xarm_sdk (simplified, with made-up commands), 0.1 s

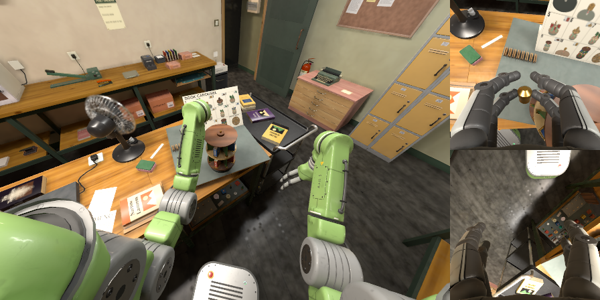R 468 -247 217, 0 0 -100, 0 100 0, 126, tips 18 -74 147, 18 74 147, -18 74 147, -18 -74 147. L 631 271 295, 46 36 -81, 68 -73 7, 15, tips 18 16 146, 18 -15 147, -18 -19 148, -18 19 147. Base. Head 10 48. Camera 111 13 792, 66 12 -75, 17 -98 0
right.set_servo_cartesian([468.0, -247.4, 217.2, -180.0, -0.1, 180.0])
right.set_gripper_position(850)
right.move_thumb(18.4, -73.8, 146.7)
right.move_index(18.4, 73.7, 146.7)
right.move_middle(-18.4, 73.7, 146.7)
right.move_ring(-18.4, -73.7, 146.7)
left.set_servo_cartesian([631.3, 271.3, 295.5, 175.4, -35.4, 45.9])
left.set_gripper_position(101)
left.move_thumb(18.4, 15.6, 146.4)
left.move_index(18.4, -15.4, 146.7)
left.move_middle(-18.4, -18.7, 148.1)
left.move_ring(-18.4, 18.6, 147.5)
base.move(0.0, 0.0, 0.0)
head.move(10.0, 48.1)

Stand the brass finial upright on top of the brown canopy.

right.set_servo_cartesian([468.0, -247.4, 217.3, -180.1, 0.0, 180.0])
left.set_servo_cartesian([639.4, 231.8, 330.7, 175.8, -49.0, 43.6])
left.set_gripper_position(105)
left.move_thumb(18.4, 16.2, 146.3)
left.move_index(18.4, -16.3, 146.3)
left.move_middle(-18.4, -10.9, 145.9)
left.move_ring(-18.4, 10.6, 145.4)
base.move(-0.1, 0.0, 0.0)
